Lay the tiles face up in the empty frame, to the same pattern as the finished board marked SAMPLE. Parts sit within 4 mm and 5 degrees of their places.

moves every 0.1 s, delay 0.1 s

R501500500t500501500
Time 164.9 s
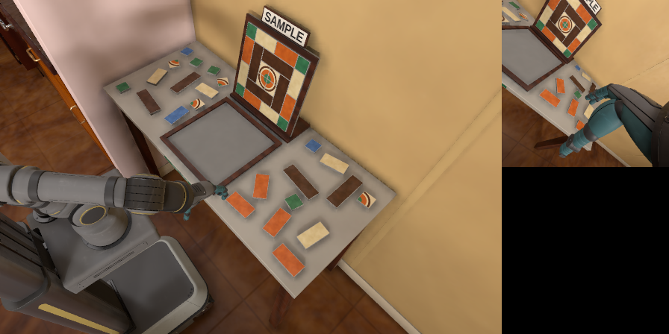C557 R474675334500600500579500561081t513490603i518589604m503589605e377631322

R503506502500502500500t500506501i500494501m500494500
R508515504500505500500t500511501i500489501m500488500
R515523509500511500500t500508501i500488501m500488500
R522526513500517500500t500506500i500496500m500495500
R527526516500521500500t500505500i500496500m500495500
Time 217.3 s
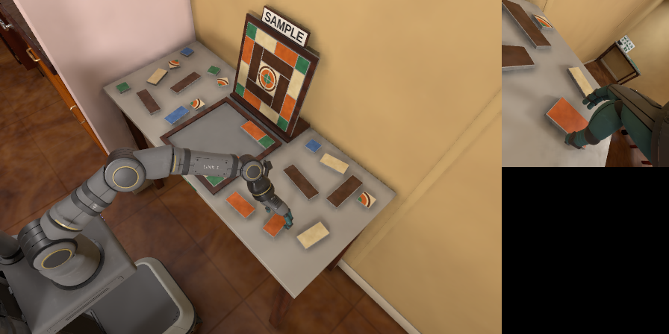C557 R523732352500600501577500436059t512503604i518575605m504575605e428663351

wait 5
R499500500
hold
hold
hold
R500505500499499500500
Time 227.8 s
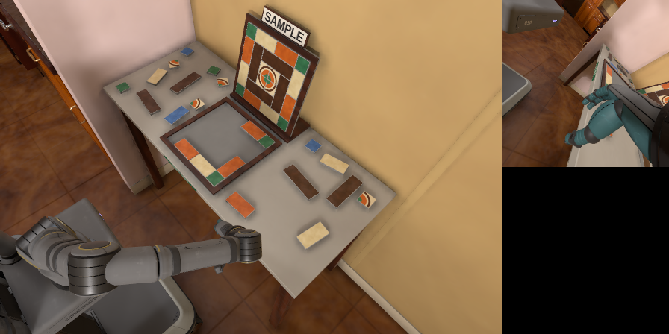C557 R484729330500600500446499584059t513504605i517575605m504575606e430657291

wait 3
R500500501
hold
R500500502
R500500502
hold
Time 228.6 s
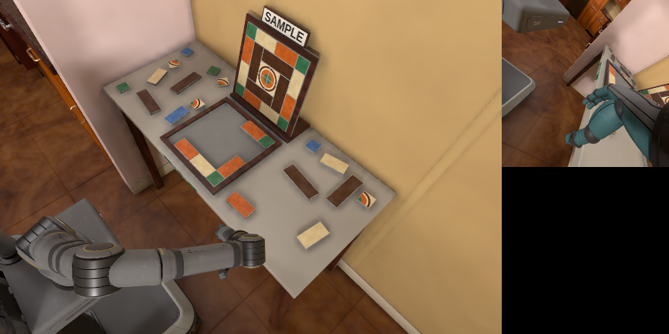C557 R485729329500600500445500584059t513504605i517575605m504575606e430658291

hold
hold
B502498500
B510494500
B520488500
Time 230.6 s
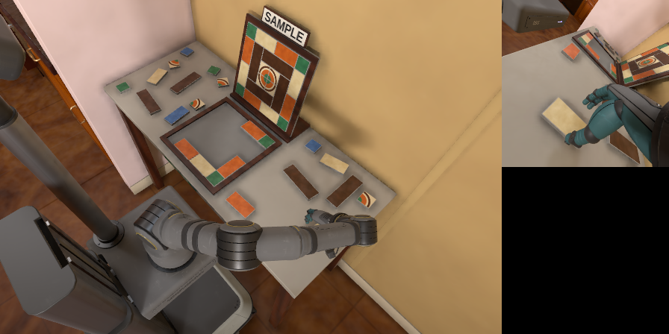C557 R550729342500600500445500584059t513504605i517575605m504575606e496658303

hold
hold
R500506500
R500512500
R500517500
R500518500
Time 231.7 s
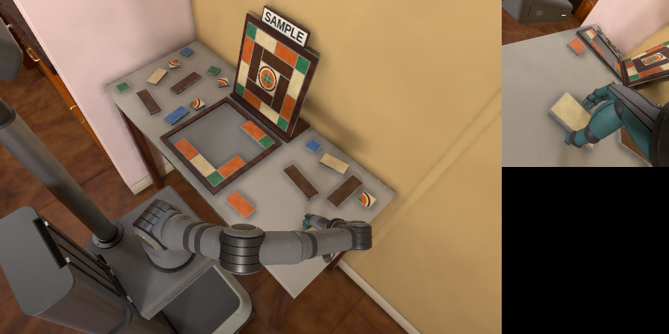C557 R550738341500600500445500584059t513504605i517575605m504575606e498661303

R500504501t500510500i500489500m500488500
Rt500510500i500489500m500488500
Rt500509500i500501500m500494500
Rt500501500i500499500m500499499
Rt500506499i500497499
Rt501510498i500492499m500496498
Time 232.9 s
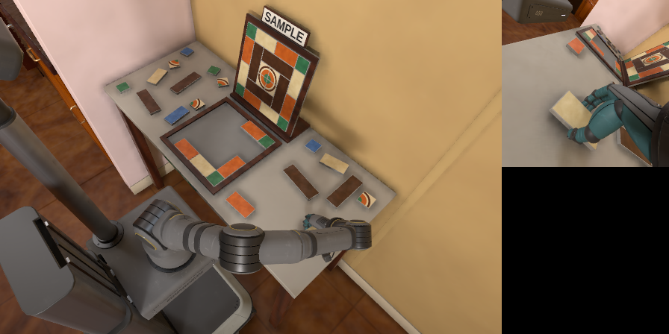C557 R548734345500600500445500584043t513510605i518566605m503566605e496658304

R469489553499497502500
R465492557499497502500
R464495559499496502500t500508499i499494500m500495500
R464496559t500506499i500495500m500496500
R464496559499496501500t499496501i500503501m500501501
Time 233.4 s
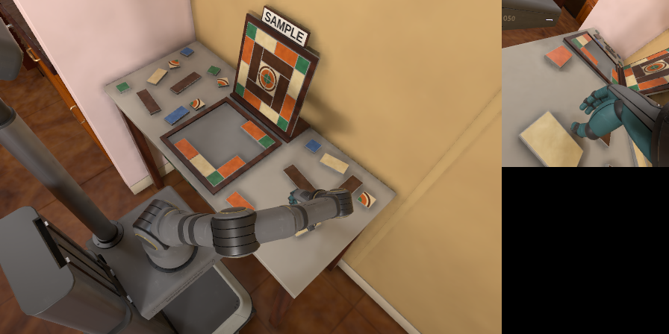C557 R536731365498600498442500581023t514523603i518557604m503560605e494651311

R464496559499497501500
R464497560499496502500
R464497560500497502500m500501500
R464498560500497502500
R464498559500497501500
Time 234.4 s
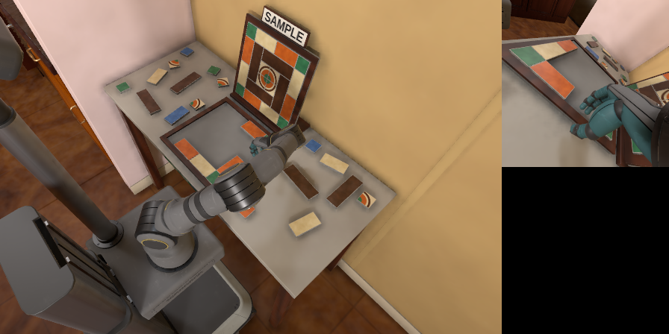C557 R506730412495600495434500575031t513518605i518561605m503561605e496650336

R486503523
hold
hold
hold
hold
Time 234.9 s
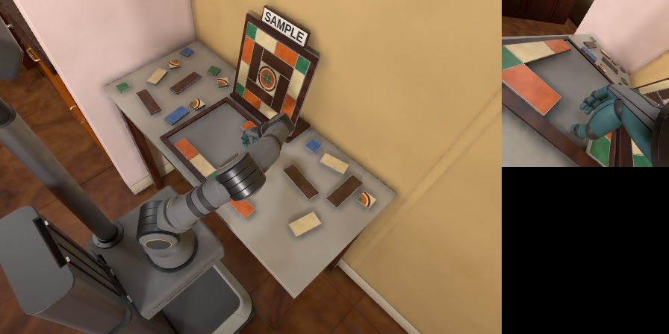C557 R502731420494600495433500575031t513518605i518561605m503561605e496651340

hold
hold
R501499499
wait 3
R505495492t500497500i500502500m500502500
R511491483500501500500t500492500i500508500m500508500
R519489469500502500500t500486500i500513500m500513500
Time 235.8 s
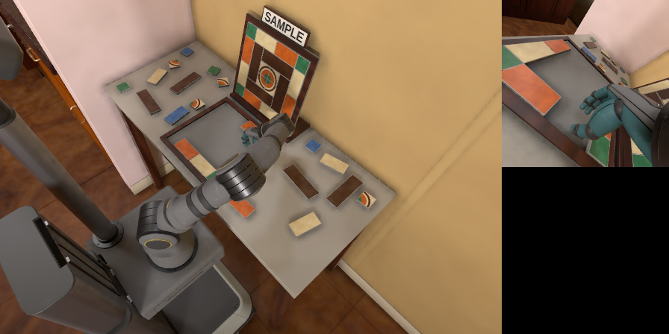C557 R503730419495600495433500575032t512517605i518562605m503562605e496650338

R525490458500504499500i500512500m500512500
R530492450501505499500
R533495445501506499500e494493463
R534497443501506499500e494496464
R535498442500506498500e494498467
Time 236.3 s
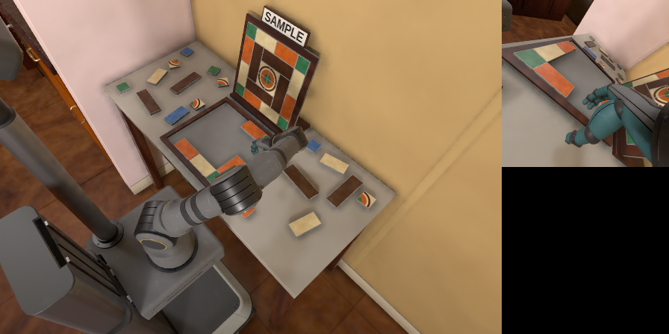C557 R514726401496600497438500579058t512504605i518575605m503575605e493647324

R535499442500505498500e493499470
R536501442500506498500
R535502442501506499500
R535503442501506499500
R535505442501506499500
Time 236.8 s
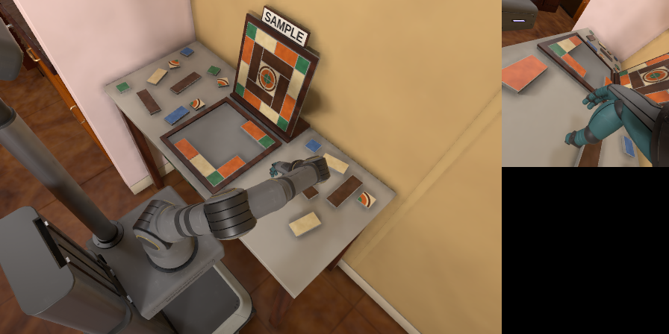C557 R529726377498600499445500584059t512504605i518575605m503575605e491647312

R535506443500506499500
R532508447500505499500
R528510454500504499500
R521512465500503499500
R515512475
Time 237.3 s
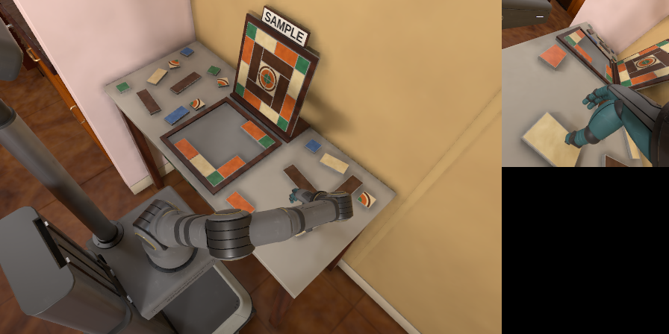C557 R543730354499600500452499588059t512504605i518575605m503575605e493652305

R509509486
hold
hold
hold
hold
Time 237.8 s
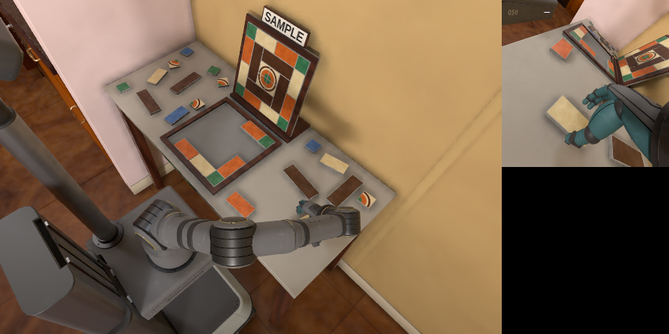C557 R545732350500600500452500588059t512504605i518575605m503575605e494654304

hold
hold
R500500501
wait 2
R499506502500501500500
R498511503
R498515503
R499514502
R500512500
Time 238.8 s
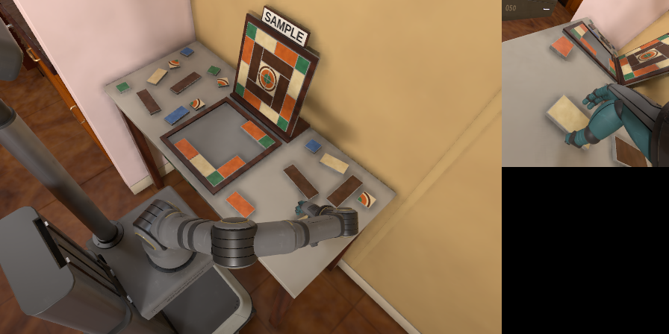C557 R544736351499600500453500588059t512504605i518575605m503575605e494656304

R501509500t500503500i500497500m500497500
R501506500t500508500i500492500m500492500
R500504500t500512500i500488500m500488500
Rt500511500i500489500m500489500
Rt500502500i499500500m500501500
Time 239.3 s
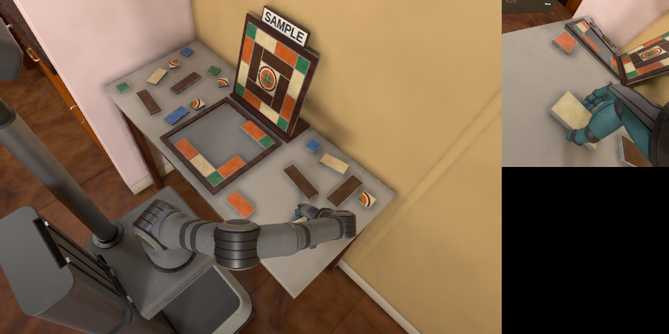C557 R544739351500600500453500588044t512510605i518566606m503567606e495657304

Rt501505499i500499499m500501499
Rt501510499i500497499m500500499
Rt501509499
Rt501511499i500492500m500495500
R500494501
R499484502m500494499
R494478512500499500500m500495499
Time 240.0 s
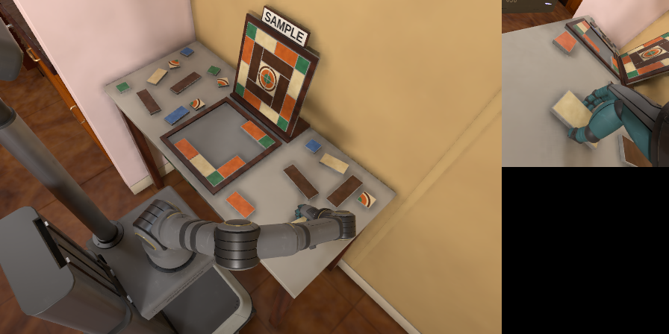C557 R544739351500600500453500588044t513511604i518567606m503568606e495656304

R484480527500498500500
R475485543500496501500
R468489553499495501500
R465492557499494502500
R464494559499494502500
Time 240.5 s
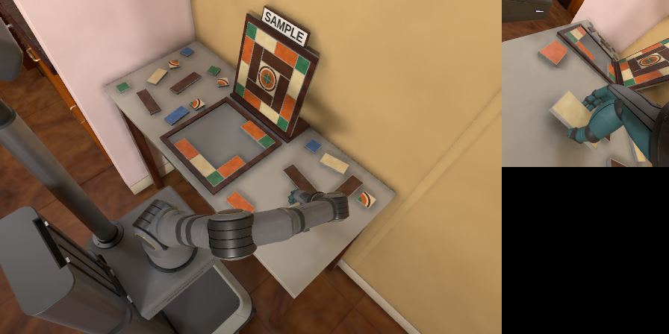C557 R536732365499600499449500586043t513511605i518567606m503567605e492650310

R464495559499494502500
R464496560499494502500
R464496560499494502500
R463497560500493502500
R463497559500493502500
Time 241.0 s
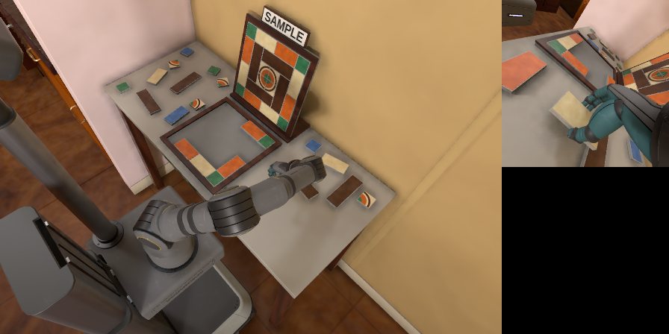C557 R521730389496600497442501581043t513511605i518567606m503567605e494648321

R463497559500494502500
R466498556499494501500
R468499552499495501500
R474501544500496501500
R479503534t500511499
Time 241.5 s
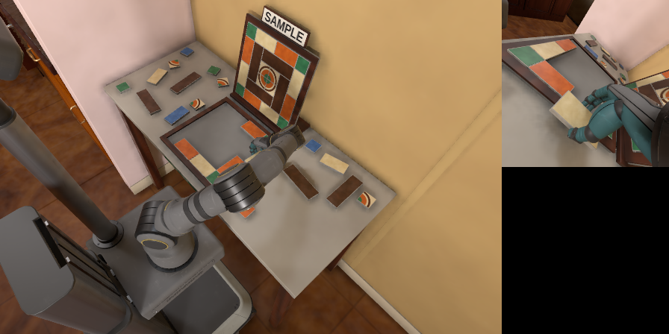C557 R505730414494600495434500576043t513511605i518567606m503567605e496650335

R486503522
hold
R497500505
hold
R500499500
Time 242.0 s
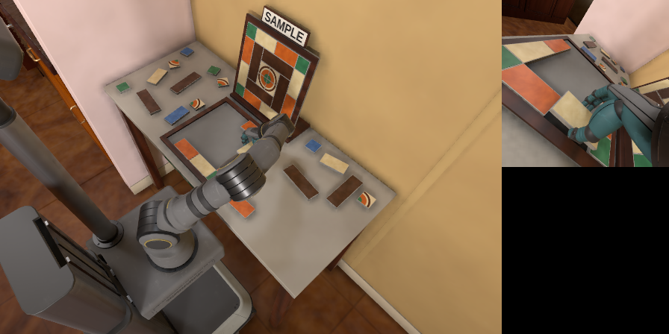C557 R502731420494600495434500575043t513511605i518567606m503567605e496651339

hold
hold
R501499500500499500500
R501501500499499501500
R502505499498498503500
R502507499497499503500
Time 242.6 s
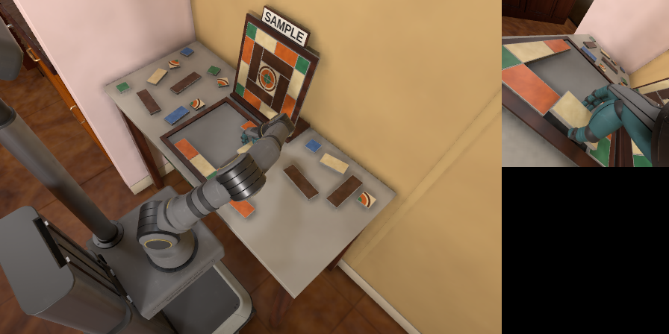C557 R502731420493600495433500574043t513511605i518567606m503567605e497652340

R501508499498499503500
R501506500
R502503502
R502502502499500498500
R501503502498500494500
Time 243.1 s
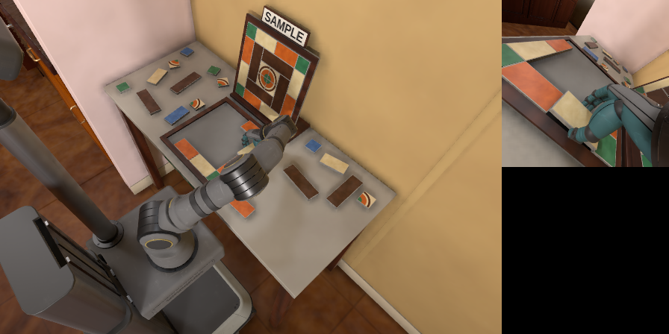C557 R502734420491599493432499574043t513511605i518567606m503567605e498655342

R499504501497500491500
R498505500497500489500
R498504500497499491500t499506500i500496500m500498500
R499502499498499494500t499500500i499500500m500500501
Rt500499500i500501500m500501500
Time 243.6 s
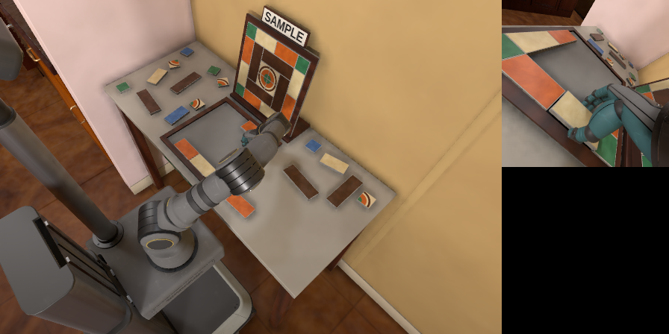C557 R502736420503599489433510573044t513511605i518567606m503567605e495651344

R500499500500500499500t500499500i500502500m500502500
Rt500498500i500502500m500502499
Rt500497500i500503500m500503500
Rt500497500i500503500m500503500
R500500499i500503500
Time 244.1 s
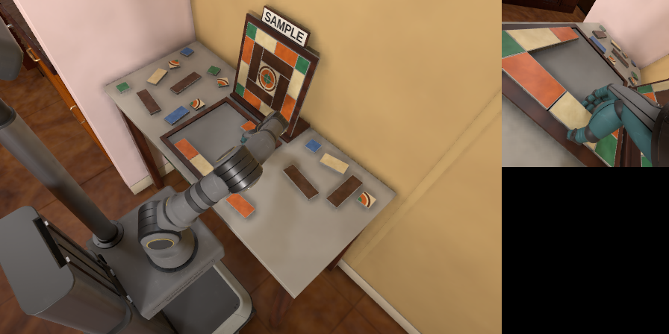C557 R502736420504599488433511573051t512507605i518571606m503571606e495651344

R501500498
R502500497
R504499496
R504499495
R504499496
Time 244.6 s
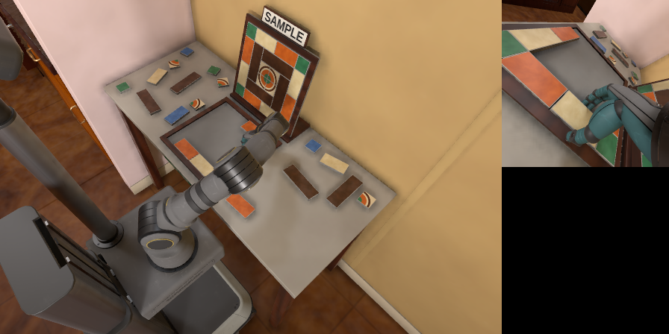C557 R503736419504599489433511573054t513507605i518573606m503572606e495651343

hold
Ri500499500
hold
R501500499i500497499m501498499
hold
Rm501497499
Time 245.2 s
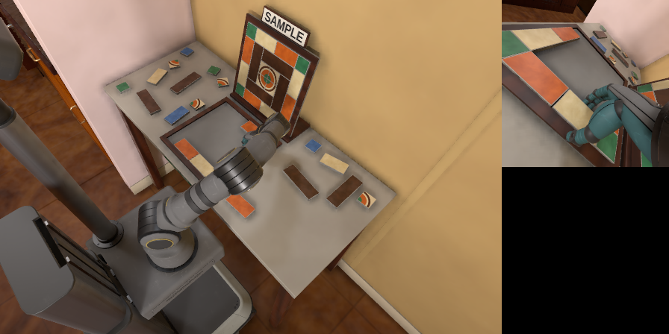C557 R503736419504599489433511573055t512506605i518573605m504573605e495651343

R500499500i500497500m500497500
R500496501t500497500i500500501m499500500
R504488500500502500500m500501500
R511481499501504500500i500501500m500501500
R523480497501511499500m500501500
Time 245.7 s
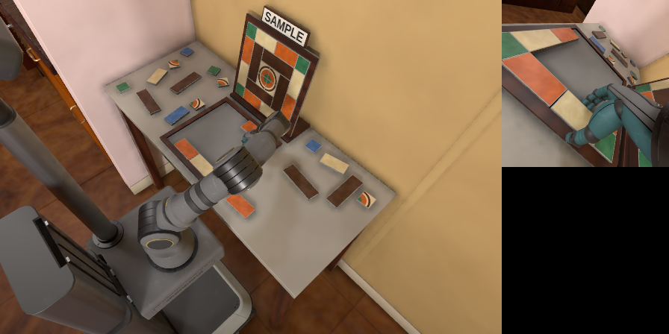C557 R505733419504599489434511574057t512504605i518574606m504574605e494649342

R533484495502517499500i500501500
R541488494503522498500
R544491493503524498500
R545494493503524499500
R546496493503524499500
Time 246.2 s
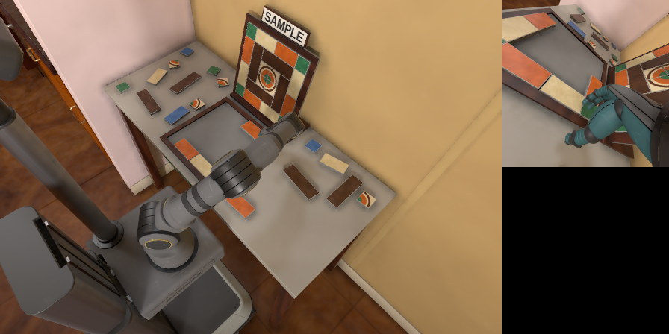C557 R522728417503600491461509592059t512504605i518575606m503574605e493648338

R545497494503524499500
R546498493503525498500
R545498493503525498500
R546499493503525499500
R545500493503525499500
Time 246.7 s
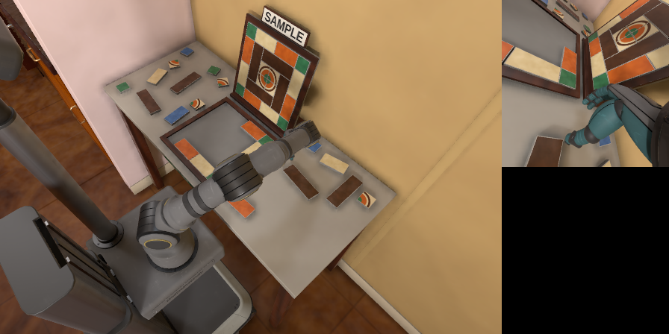C557 R541727414501600495496505600059t512504605i518575606m503574605e495649337

R545501494503525499500
R545501494502524499500
R546502493502524500500
R546503493502525500500
R546504493503525500500
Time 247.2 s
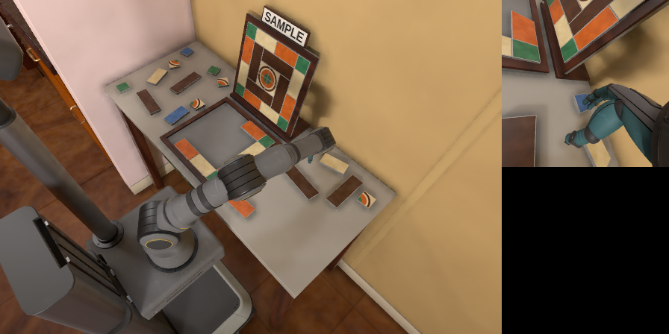C557 R559728412500600497531503595059t512504605i518575606m503574605e497653340

R545505494503525499500
R544507494502523499500
R537509495501518499500
R529511496501512500500
R518509497
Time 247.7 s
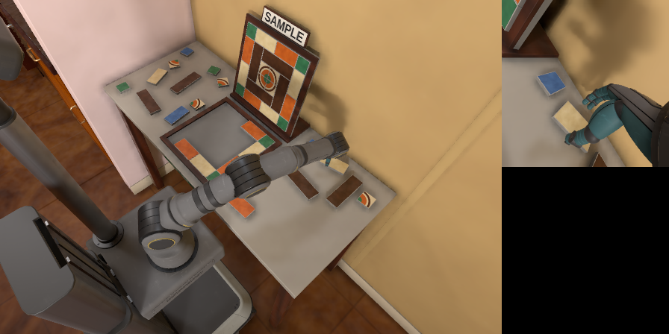C557 R575731410499600500555501584059t512504605i518575606m503574605e501660345

hold
R503502499500501499500
hold
hold
hold
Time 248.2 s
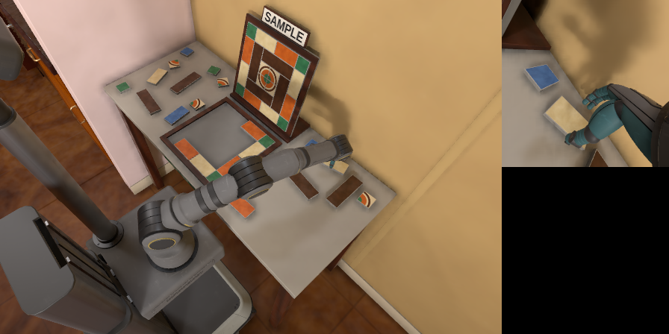C557 R576732410500600500556500583059t512504605i518575606m503574605e501662346

R500505500500501500500
R500511501
R499515501
R500514500
R500512500
R500509500t500501500i500498500m500497500
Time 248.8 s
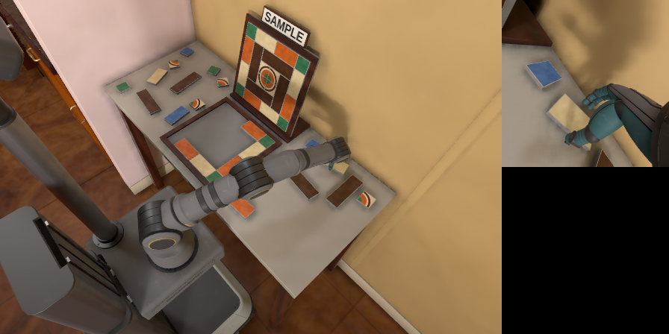C557 R576737410500600500557500582059t512504605i518575606m503574605e502664346

R500506500t500507500i500493500m500492500
Rt500511500i500489500m500488500
Ri500489500m500489500
Rt500509500i500496500m500498500
Rt500501500i500499500
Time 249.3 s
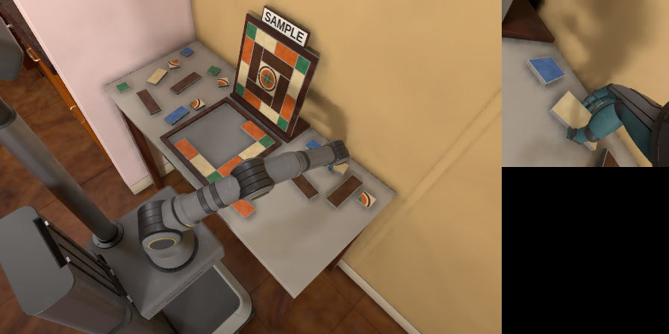C557 R576739410500600500557500582045t512509605i518567606m503567605e502665346

Rt500506499i500497499m500499499
Rt501510499i500494499m500496499
Rt501511499i500493499
R500500500t501512499i500492499m500495499
R500498500
R498490500
R494481502500501500500
R477478506501502499500
R459482511501503499500
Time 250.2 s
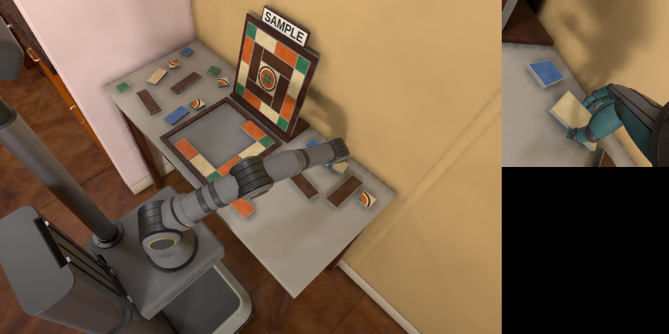C557 R574735411500600500558500582043t513510605i518566605m503566605e501661346

R443488514501503499500
R436492517501504499500
R433494518502504499500
R432495521502505499500
R432496522502505499500
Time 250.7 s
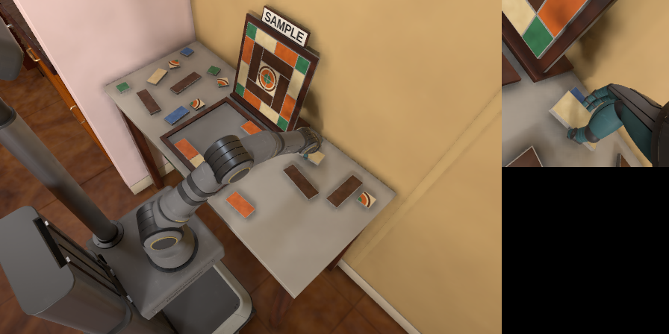C557 R549731418503600503562496578043t513510605i518566605m503566605e486644348

R433496525501505499500
R435496528501504499500
R437496531501504499500
R439496535501504499500
R440497538502505499500
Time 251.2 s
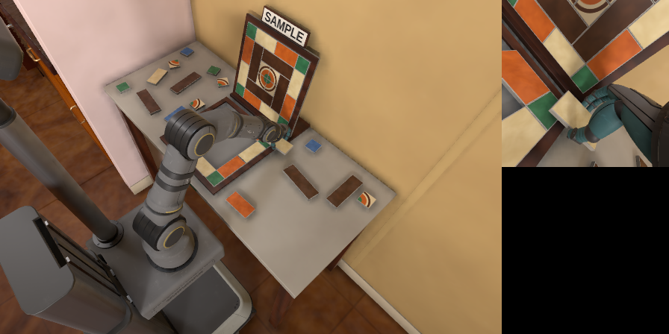C557 R522730429504600504567494574043t513510605i518566605m503566605e464636360

R442496543502505498500
R445496546502504498500
R448496550502504498500
R451497552502504498500
R456499550502504498500
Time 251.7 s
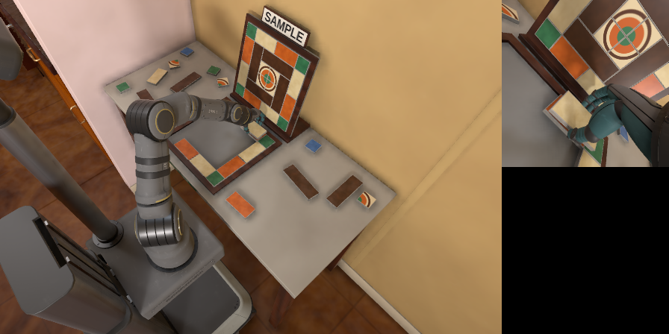C557 R500730448507600506572491569043t513510605i518566605m503566605e441642373

R461500546502503498500
R470502537
R478502528501501499500
R488502516
hold
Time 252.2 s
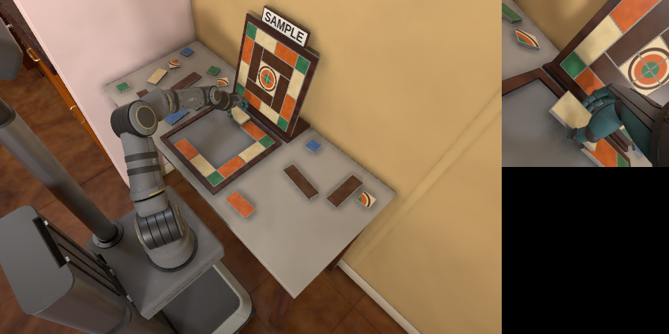C557 R488730463509599507574488567043t513510605i518566605m503566605e430652379

R499500502
hold
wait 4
R502499498
hold
hold
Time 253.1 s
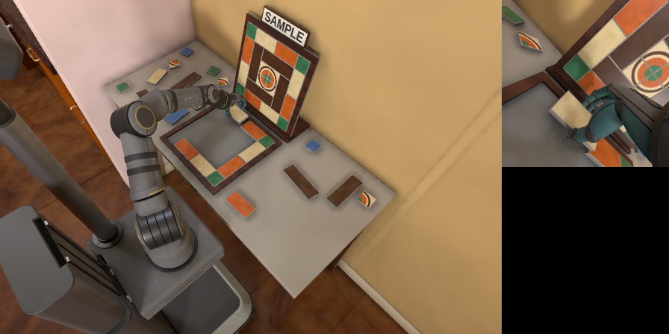C557 R488731463509599508574488567043t513510605i518566605m503566605e430653380

hold
hold
R501503499
R501508499499500499500
R501512500
R501512500
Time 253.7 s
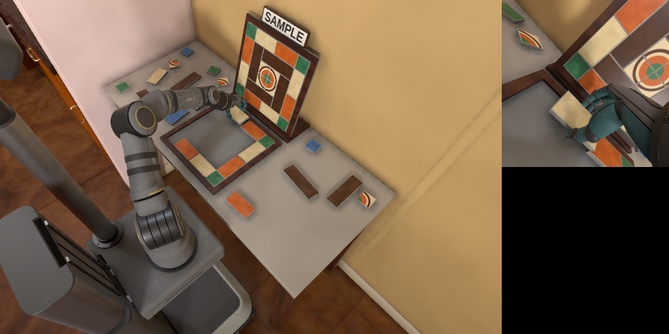C557 R488733463510599507574488567043t513510605i518566605m503566605e429654380

R501509500t500512498i499493499
R501506499
R502503498
R503501497t500509499i500494499m501496499
R502500497t500503500i500498500m500499500
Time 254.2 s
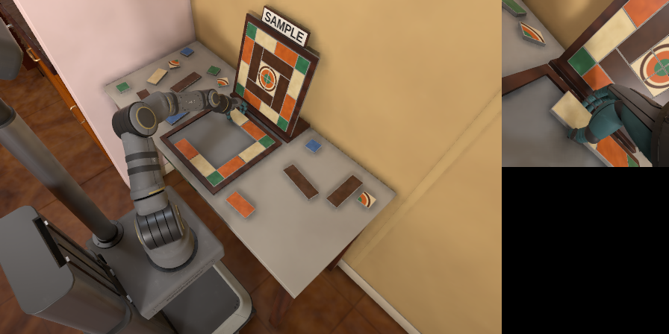C557 R488736463510599507574488567043t513510604i518566605m504566605e429655381

R500499497t500499500i500501500m500501500
R501499499t500499500i500502500m500502500
R503499501t500498500i500502500m500502500
R505499503t500498500i500502500m500503500
R506500504t500496500i500503500m500503500
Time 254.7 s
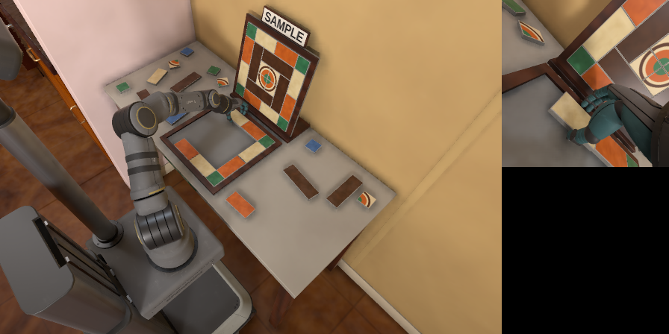C557 R489736463510599507574488567050t513507604i518568605m503569605e430655382

Ri500503500
Rt500498500
hold
R501499500
hold
Rt500501500
Rt500502500
hold
R499499498
R498497496t500500501i500504500m500504500
